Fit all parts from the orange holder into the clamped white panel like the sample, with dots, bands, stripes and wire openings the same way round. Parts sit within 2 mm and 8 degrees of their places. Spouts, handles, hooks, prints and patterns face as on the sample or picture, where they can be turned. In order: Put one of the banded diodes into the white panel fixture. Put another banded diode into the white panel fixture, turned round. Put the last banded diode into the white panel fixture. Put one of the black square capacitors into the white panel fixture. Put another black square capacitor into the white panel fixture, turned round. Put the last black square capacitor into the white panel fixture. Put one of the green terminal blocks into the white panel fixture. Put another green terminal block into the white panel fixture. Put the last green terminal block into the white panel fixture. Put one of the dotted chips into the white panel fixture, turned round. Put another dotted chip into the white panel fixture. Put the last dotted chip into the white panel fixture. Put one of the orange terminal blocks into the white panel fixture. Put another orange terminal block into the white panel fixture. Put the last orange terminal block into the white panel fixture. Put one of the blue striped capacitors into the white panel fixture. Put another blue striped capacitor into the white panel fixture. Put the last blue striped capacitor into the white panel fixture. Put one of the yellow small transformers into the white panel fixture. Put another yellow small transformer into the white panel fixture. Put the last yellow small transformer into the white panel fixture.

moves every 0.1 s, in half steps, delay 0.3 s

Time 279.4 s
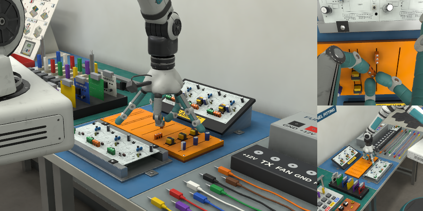C519 R502610527500600500518500598017t500484633i607466635m510513632r490514632l394466636e469468471

R442504427498438501500
R449504435500446500500
R457504446500456500500
R468506461498468501500t500502498m500499500
R480508472498478501500
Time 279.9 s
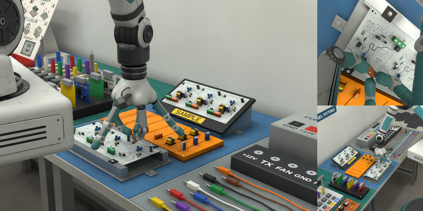C519 R483611504500600500452500587017t500484633i607466635m510513632r490514632l394466636e461457462

R488512484500486500500
R494512490500494500500
hold
hold
hold
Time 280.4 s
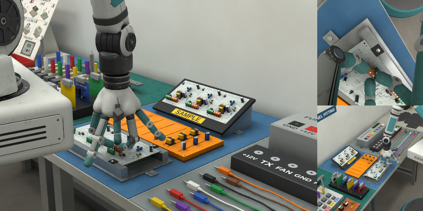C519 R477613496500600500432500574017t500484632i607466635m510514633r490514632l394466636e459456462

R499500498
hold
hold
Rm499498498r501499500
hold
hold
